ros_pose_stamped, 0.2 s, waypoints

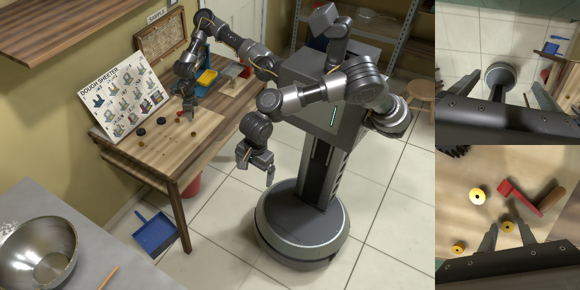R 234 -612 26, 0 0 -100, -83 -56 0, 42. L 528 7 329, 0 0 -100, 0 -100 0, 110. Base. Camera 1096 406 1213, -49 -48 -73, -66 75 -5
right_pose: {position: {x: 0.2342, y: -0.6119, z: 0.0258}, orientation: {x: -0.882, y: 0.471, z: 0.001, w: 0.001}}
right_gripper: {position: 0.0423}
left_pose: {position: {x: 0.5279, y: 0.0069, z: 0.3286}, orientation: {x: -1.000, y: 0.000, z: 0.000, w: 0.000}}
left_gripper: {position: 0.1100}
base: {forward: 0.0000, left: 0.0000, turn_left: 0.000}

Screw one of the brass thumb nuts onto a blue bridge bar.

right_pose: {position: {x: 0.2343, y: -0.6121, z: 0.0265}, orientation: {x: -0.882, y: 0.471, z: 0.000, w: 0.001}}
right_gripper: {position: 0.0023}
left_pose: {position: {x: 0.5277, y: 0.0070, z: 0.3286}, orientation: {x: -1.000, y: 0.000, z: 0.000, w: 0.000}}
base: {forward: -0.0002, left: 0.0001, turn_left: 0.000}
